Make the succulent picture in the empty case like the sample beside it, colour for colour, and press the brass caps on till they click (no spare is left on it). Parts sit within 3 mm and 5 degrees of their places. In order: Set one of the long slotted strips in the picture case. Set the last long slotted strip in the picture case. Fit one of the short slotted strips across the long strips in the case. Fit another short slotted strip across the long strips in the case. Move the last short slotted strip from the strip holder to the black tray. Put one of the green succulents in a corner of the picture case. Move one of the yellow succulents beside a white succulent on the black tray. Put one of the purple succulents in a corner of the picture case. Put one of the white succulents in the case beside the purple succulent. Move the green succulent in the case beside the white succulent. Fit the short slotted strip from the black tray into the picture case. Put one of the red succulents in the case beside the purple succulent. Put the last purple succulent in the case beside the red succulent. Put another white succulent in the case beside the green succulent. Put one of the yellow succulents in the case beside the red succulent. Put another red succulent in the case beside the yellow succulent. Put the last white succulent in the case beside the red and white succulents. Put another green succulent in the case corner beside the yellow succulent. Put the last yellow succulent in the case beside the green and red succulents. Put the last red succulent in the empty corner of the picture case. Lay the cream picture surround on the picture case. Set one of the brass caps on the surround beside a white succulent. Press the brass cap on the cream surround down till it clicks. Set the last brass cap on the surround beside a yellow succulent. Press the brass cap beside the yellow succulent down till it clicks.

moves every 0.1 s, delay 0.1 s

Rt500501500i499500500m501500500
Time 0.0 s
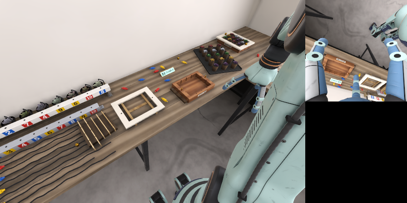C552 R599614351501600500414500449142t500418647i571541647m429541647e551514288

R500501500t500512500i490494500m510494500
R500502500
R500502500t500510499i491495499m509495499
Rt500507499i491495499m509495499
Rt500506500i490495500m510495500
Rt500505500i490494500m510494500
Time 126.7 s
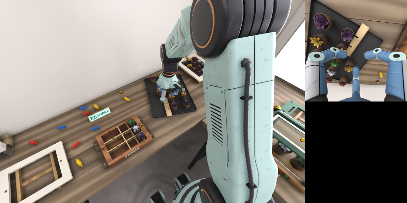C552 R519645375500600500401500484046t500468634i527515632m473515632e532526309

R500502500
R500505500
R500509500
R500512500
R500512500
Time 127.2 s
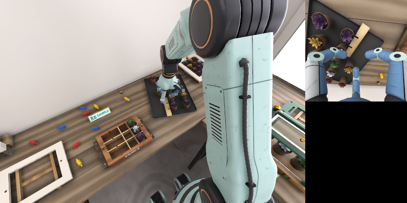C552 R519647375500600500401500484048t500468633i528516632m472516632e531527310

R500510500
R500507499
hold
hold
hold
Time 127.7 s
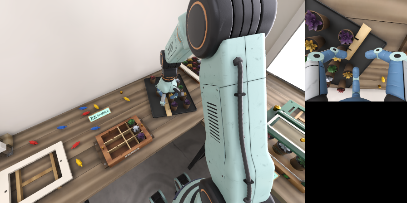C552 R519651375500600500401500484048t500468633i528516632m472516632e531528312

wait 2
R501505501
R502510501501501500500
R502516501
R502521500
R501523500
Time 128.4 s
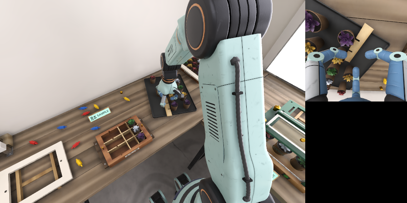C552 R520655375500600500401500485048t500468633i528516632m472516632e531530314

R500521500
R500517500
R500512500
R500507500
hold
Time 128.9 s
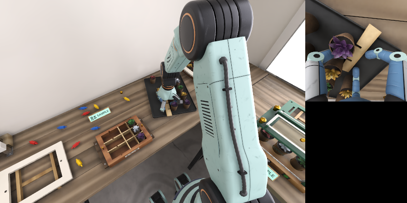C552 R520666375500600500401500485048t500468633i528516632m472516632e530535320

hold
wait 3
R500501500
hold
R500501500
R500501500
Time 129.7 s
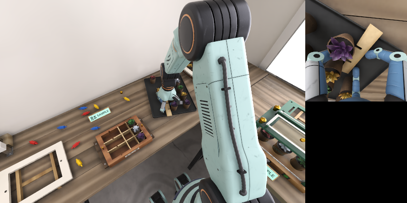C552 R520667375500600500401500485048t500468633i528516632m472516632e529535320

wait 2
Rt500504500i496498500m504498500
R500501500
Ri496498500m504498500
Rt500506500i496498500m504498500
Ri496498500m504498500
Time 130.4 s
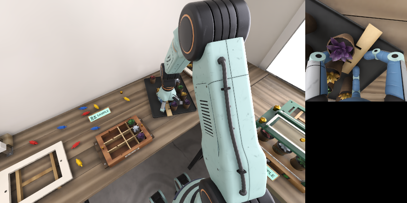C552 R520667375500600500401500485040t500472632i524514632m476514632e529536321

Rt500499500i496497500m504497500
Rt500499500i496497500m504497500
Ri496496500m504497500
Ri501500500m504497500
Rm504497500
Rm505496500
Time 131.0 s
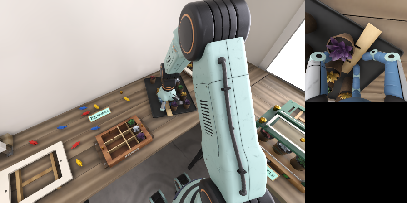C552 R520667375500600501401500485034t500472633i521513633m482512633e529536320

hold
Rm505496500
Rm505496499
R500501500t500504499i498499499m502497498
Rt500506498i496497498m503496497
Ri495497497m504495496
Ri496497498
hold
